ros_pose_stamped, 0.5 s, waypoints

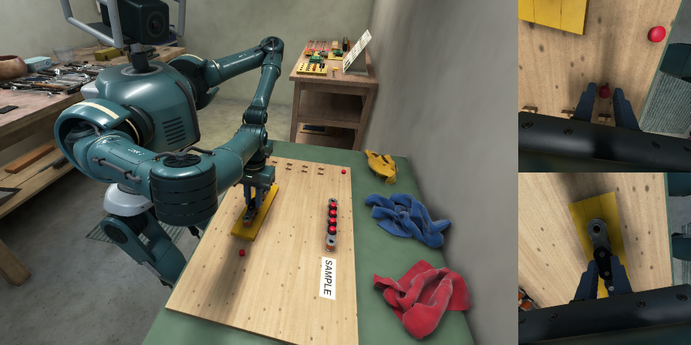R 344 -69 930, 1 0 -100, -99 11 -1, 20. L 293 156 879, 0 0 -100, -99 10 0, 27. Base. Camera 492 -609 1444, -19 78 -59, 97 24 1
right_pose: {position: {x: 0.3442, y: -0.0688, z: 0.9301}, orientation: {x: -0.666, y: 0.746, z: -0.003, w: 0.004}}
right_gripper: {position: 0.0200}
left_pose: {position: {x: 0.2932, y: 0.1561, z: 0.8795}, orientation: {x: -0.670, y: 0.742, z: 0.000, w: 0.002}}
left_gripper: {position: 0.0270}
base: {forward: 0.0000, left: 0.0000, turn_left: 0.000}

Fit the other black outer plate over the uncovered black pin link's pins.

right_pose: {position: {x: 0.3443, y: -0.0686, z: 0.9199}, orientation: {x: -0.666, y: 0.746, z: -0.003, w: 0.004}}
right_gripper: {position: 0.0000}
left_pose: {position: {x: 0.2931, y: 0.1563, z: 0.8785}, orientation: {x: -0.670, y: 0.742, z: 0.000, w: 0.002}}
base: {forward: -0.0002, left: 0.0000, turn_left: 0.000}
